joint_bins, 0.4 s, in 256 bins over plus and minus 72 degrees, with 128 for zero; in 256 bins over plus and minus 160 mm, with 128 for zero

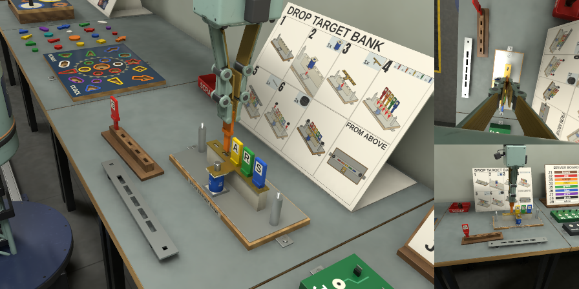R joints 57 37 98 0 44 32, 454 -669 159, 0 0 -100, 100 1 0, 4. Torso joints 143. Base. Camera 81 -1218 506, 45 71 -54, 86 -51 6

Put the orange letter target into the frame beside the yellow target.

128 131 130 128 124 128 0 128 128 128 128
